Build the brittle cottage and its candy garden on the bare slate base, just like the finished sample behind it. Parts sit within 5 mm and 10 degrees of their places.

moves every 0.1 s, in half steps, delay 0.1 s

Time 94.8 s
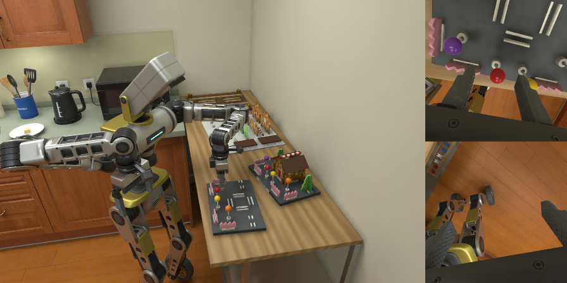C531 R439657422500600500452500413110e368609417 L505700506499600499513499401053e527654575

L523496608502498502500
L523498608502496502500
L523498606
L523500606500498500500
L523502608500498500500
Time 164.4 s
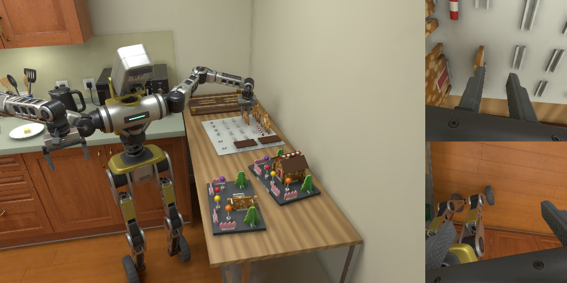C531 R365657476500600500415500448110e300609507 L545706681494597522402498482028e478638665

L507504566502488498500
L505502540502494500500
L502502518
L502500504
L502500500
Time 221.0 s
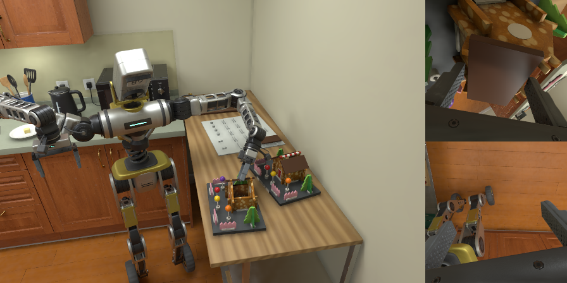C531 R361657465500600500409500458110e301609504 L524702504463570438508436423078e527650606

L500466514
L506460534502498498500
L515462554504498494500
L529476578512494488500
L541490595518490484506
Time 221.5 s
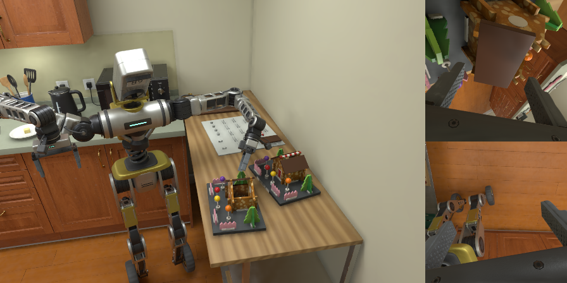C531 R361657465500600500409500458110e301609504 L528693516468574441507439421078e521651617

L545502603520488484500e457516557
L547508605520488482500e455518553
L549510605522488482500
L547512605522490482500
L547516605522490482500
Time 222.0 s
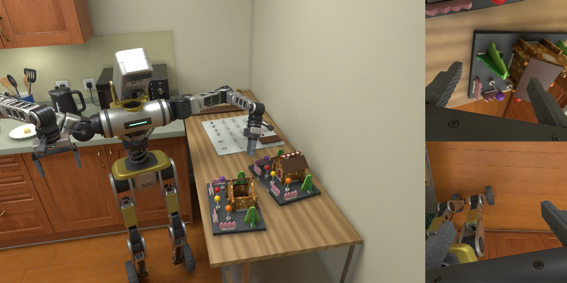C531 R361657465500600500409500458110e301608504 L541694545488588454507454411084e509654631

L549516605522488482500
L549516605520488482500e458500533
L549516605520488480500e458504529
L549516603522488480500
L547518603522488482500
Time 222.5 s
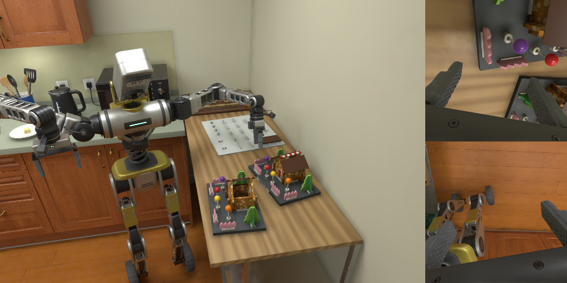C531 R361657465500600500409500458110e301608504 L554699574509595472511471405084e497653640

L547518605522488482500
L549516605520488482500e470496516
L549518603520488480500e472500514
L549520603522488480500e478498510
L547520603522488482500e482498508
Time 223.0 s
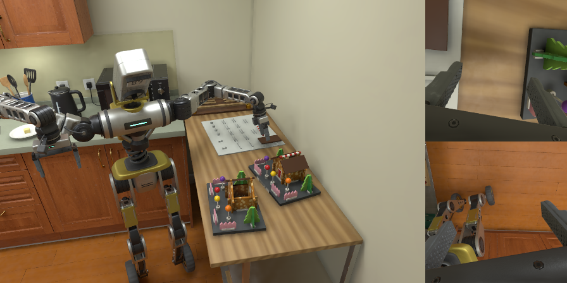C531 R361657465500600500409500458110e301609504 L567704603529596493518487402084e490651644

L547520603520488482500e486496506
L543522597518490482500e490500504
L539524586518492484500e494506502
L527524558512494490500
L514522530504496496500
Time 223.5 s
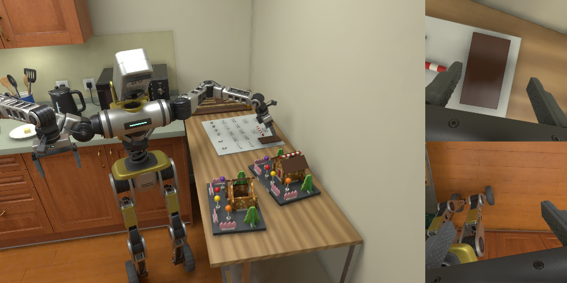C531 R361657465500600500409500458110e301609504 L578710627541590511526500403084e488652645

L506514510502498498500
L502504502
hold
hold
L500518500
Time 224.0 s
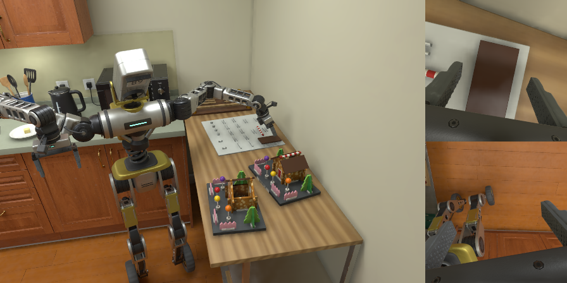C531 R361657465500600500409500458110e301609504 L579712629542590512527500404084e488652645

L500538500498500498500
L502546498
L500544500
L500536498e506516496
L500526500e500516498
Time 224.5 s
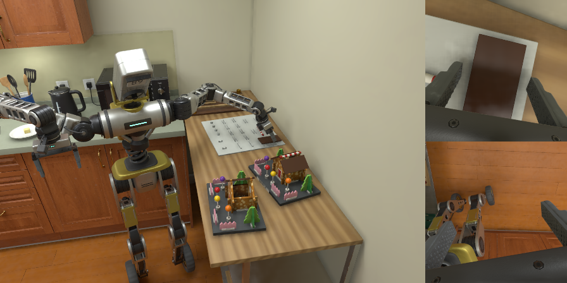C531 R361657465500600500409500458110e301609504 L579723629543590511527499404084e489656644

L500516500
L500510500
hold
hold
L500500500500500500478
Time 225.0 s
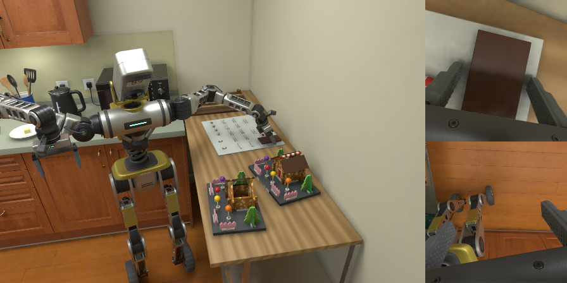C531 R361657465500600500409500458110e301609504 L579725629543590511527499404084e489657644

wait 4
L500500500500500500496
hold
hold
L500482500
L498462496
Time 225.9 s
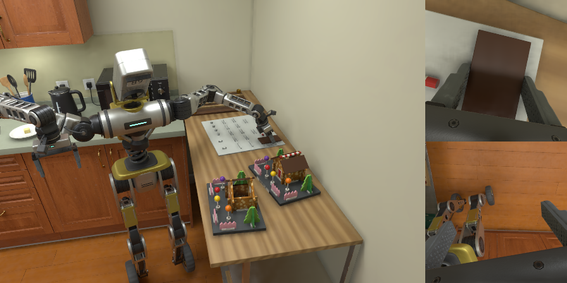C531 R361657465500600500409500458110e301609504 L579725629543590511527499404065e489657644

L492444480
L487436460
L479440434498500500500e498482502
L473450414e506492498
L469458404498502500500e514496494
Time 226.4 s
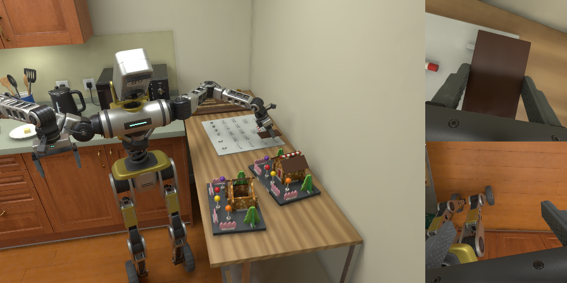C531 R361657465500600500409500458110e301608504 L575710617543590511527499404065e488651644

L469464400
L469468396496502500500
L469472396
L467474398496500502500
L467476398496502502500e550504469
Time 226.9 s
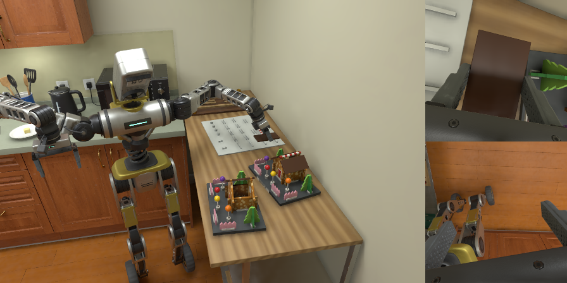C531 R361657465500600500409500458110e301608504 L567700589543590508525497403065e498649640

L469476396496502500500e557506459
L469478394496502500500e561500453
L467478396496502500500e561496447
L467480396496502500500e563498435
L467480396496502500500
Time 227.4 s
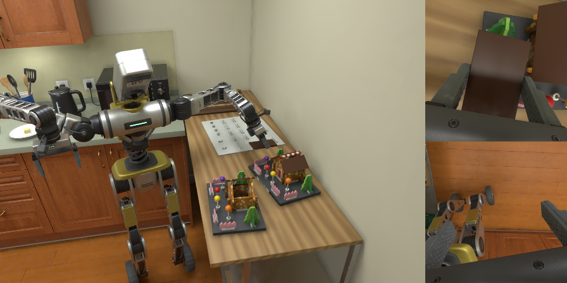C531 R361657465500600500409500458110e301609504 L558694561543590504524493403065e515649626

L467482394496502500500
L467484394496502500500
L467484396498504500500
L465484396
L465486396502504500500
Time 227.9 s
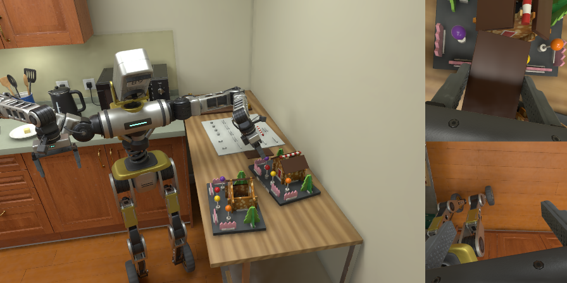C531 R361657465500600500409500458110e301609504 L548689532543590501522491403065e530648600

L465488396506504500500
L465490398510504502500e514486376
L465492398518506502500e502482364
L465492404524506502500e488476362
L471496424526506502500e481476388
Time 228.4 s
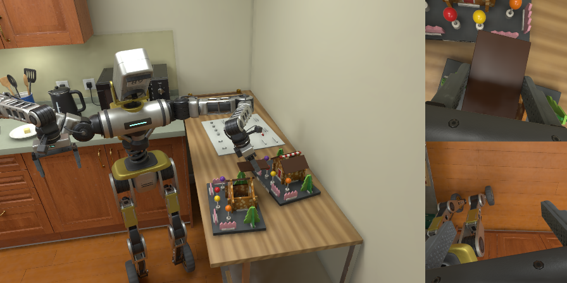C531 R361657465500600500409500458110e301609504 L539687504542590510518503402065e532644564

L479498446524504502500e477476414
L481500458524504504500e473472426
L481500458524504504500e467472426
L484502462524502502500e463478428
L486504470524502502500e463482438
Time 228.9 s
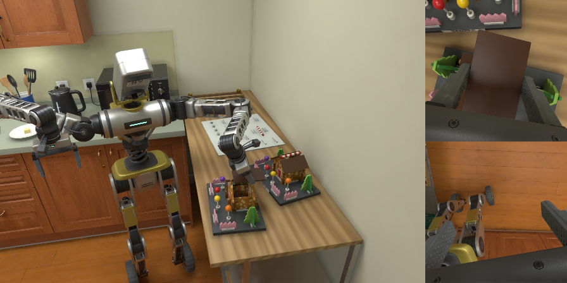C531 R361657465500600500409500458110e301609504 L533687489540586530514527405065e524637542

L488506474524504502500e459486437
L488506474524504502500e455490439
L488512480524502504500e457500445
L490518488524502504500e459502453
L492522494524502502500e459508455
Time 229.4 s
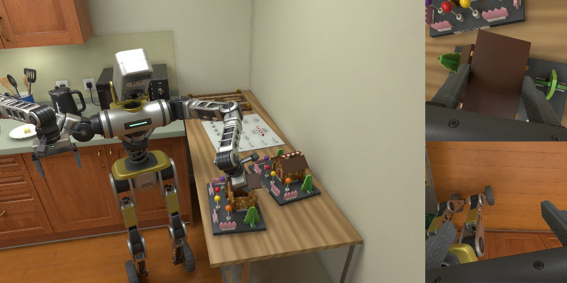C531 R361657465500600500409500458110e301608504 L529689483539578549511549413065e513635526

L494520494524502502500e461522460
L494524502520502502500e476528472
L496528508514502502500e488520488
L500518508
hold
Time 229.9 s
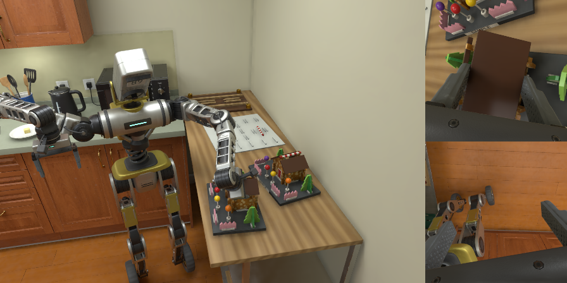C531 R361657465500600500409500458110e301609504 L528696483538569562509564424065e507640519

L500500500500500500500
hold
hold
L500504502
L498510502
L498518506
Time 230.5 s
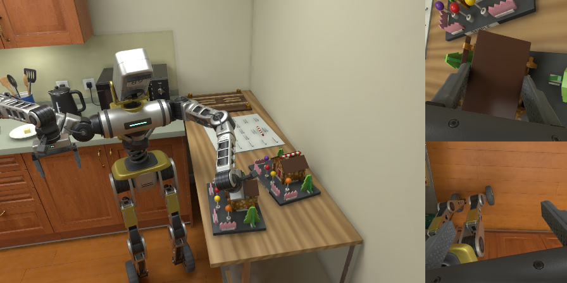C531 R361657465500600500409500458110e301609504 L528697484538569562509564424065e507641519

L498522508
L500520508
L500514504
L500508502
hold
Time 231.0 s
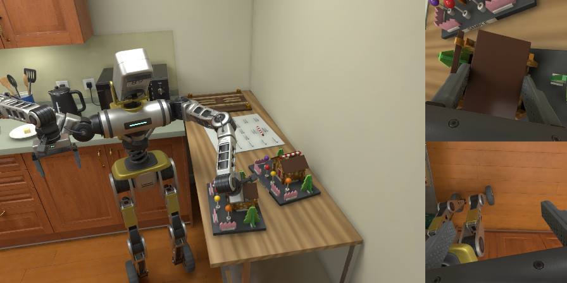C531 R361657465500600500409500458110e301609504 L528702485538569562508564424065e508643520

hold
hold
L500498500502498500513
hold
L500500500500500500500
hold
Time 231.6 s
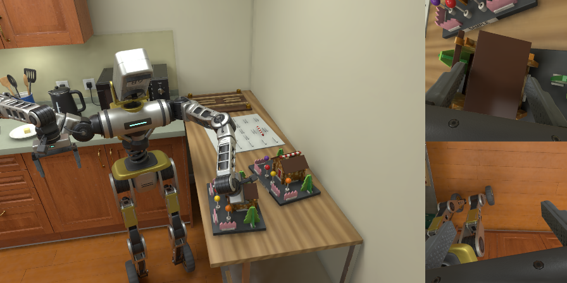C531 R361657465500600500409500458110e301609504 L528702485538568562509564424078e508643520

L500500500
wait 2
L500484494
L502464488
L504446488496498498500
L506438496490494496500e502452510
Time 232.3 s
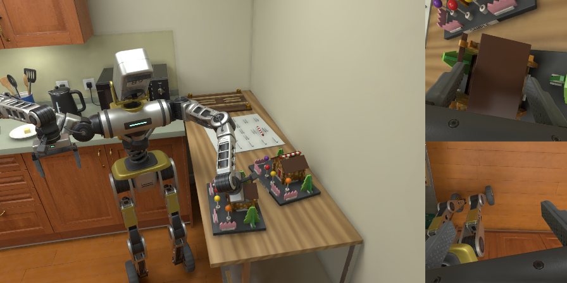C531 R361657465500600500409500458110e301609504 L528696484538569562509564424078e507640519

L510450512486490496500
L510470528486490496500
L510482534486490496500
L510484536484488494460
L511488540484486494460
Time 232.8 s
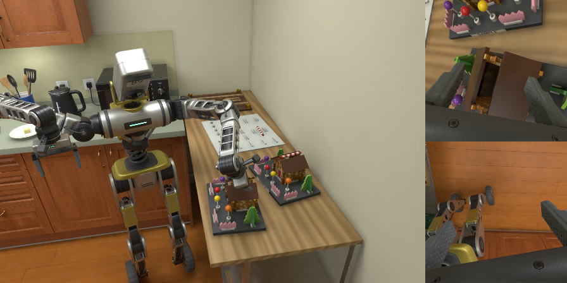C531 R361657465500600500409500458110e301609504 L531686489536575556519553417075e515630530

L511492544484488494462
L513494544484488496500
L513496546482486496500
L513498546482486496500
L511500548484488496500
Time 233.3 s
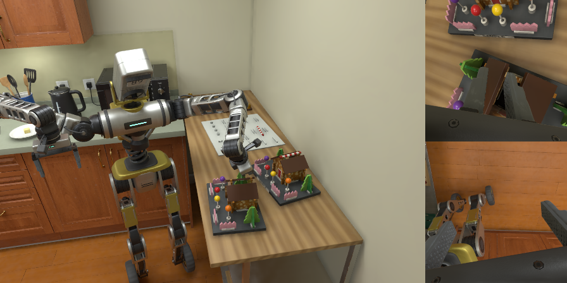C531 R361657465500600500409500458110e301609504 L534684501533582547532537413022e524627548

L511500548484488496500
L513500548484486496500
L513502548484486498500
L511504548484486498500
L511504550484486498500
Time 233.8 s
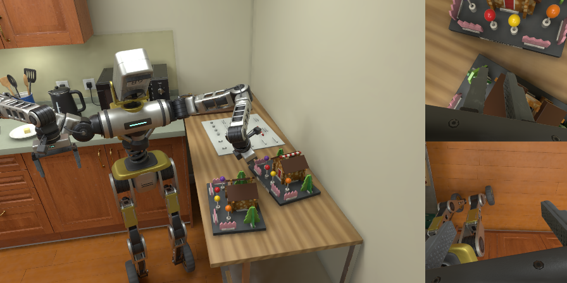C531 R361657465500600500409500458110e301609504 L537684514531588537544522413022e530629567

L513502550484486498500
L513502550484486498500
L511504550484486498500
L511504550484488498500
L513504554484486500500
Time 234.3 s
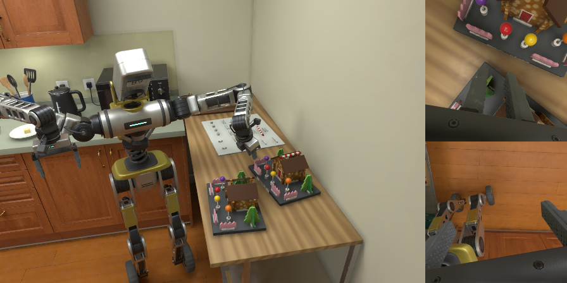C531 R361657465500600500409500458110e301609504 L540685528528592526555507417022e532637588

L517506572480480500500
L519510592476476500500
L521514602476474502500
L523514602478474504500e441582599
L521514602482474504500e433556591
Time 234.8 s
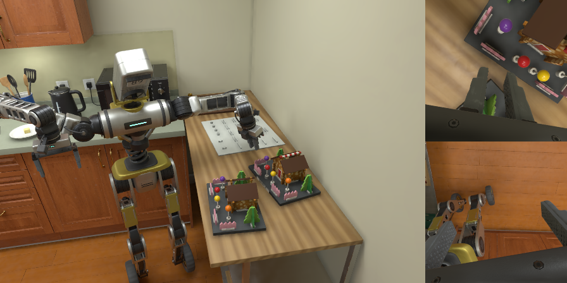C531 R361657465500600500409500458110e301609504 L545688551523597511571491430022e521658616

L521514604484474506500e429534583
L521514606486474506500e427512577
L521516606490474506500e429492569
L523514604492474506500e433474561
L521516604494474508500e439462551
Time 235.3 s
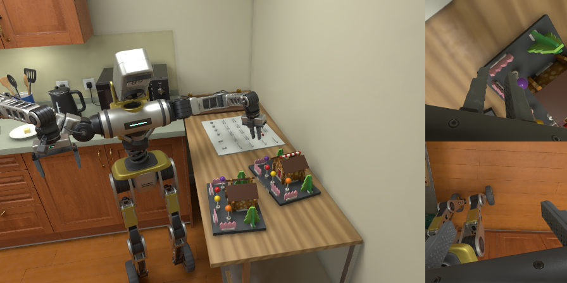C531 R361657465500600500409500458110e301609504 L551692580516599503587487452022e501660636

L521516606496474508500e445458541
L521516606500474508500e456470529
L521518606502472508500e472484516
L521520606504472506500e480498510
L521520606508474506500e488496506
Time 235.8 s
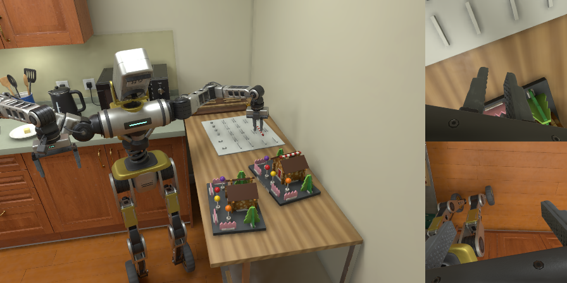C531 R361657465500600500409500458110e301609504 L557696609508600504597494476022e491654643

L521522606510474506500e496494502
L519522604510474506500e500496500
L519524600512474504500
L519526598514474504500
L519528594514474502500
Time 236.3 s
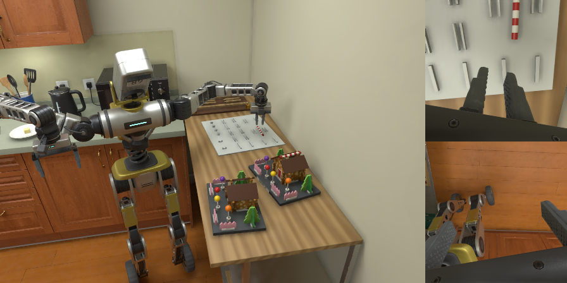C531 R361657465500600500409500458110e301609504 L562703638500599514600500500022e492652643

L517534588514476502500
L515540576514480500500e522512488
L511538546510488500500
L506532518504494500500
L504518504
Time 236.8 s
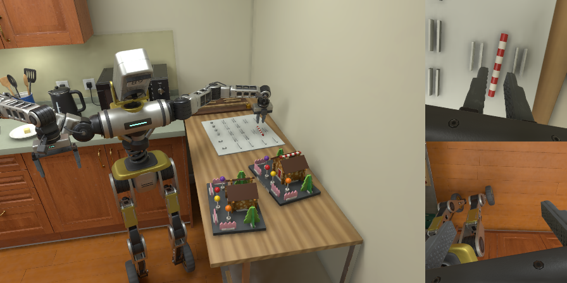C531 R361657465500600500409500458110e301609504 L566712657495597523598501518022e497654640

hold
L500502498
hold
L500504500
L502518500
L504534498
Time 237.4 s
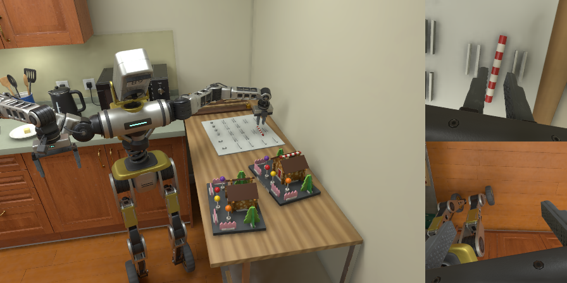C531 R361657465500600500409500458110e301609504 L566715658495597524598500519022e497655640

L502540498
L500538500
L500532500500502498500
L500524500
L500516500500500500500
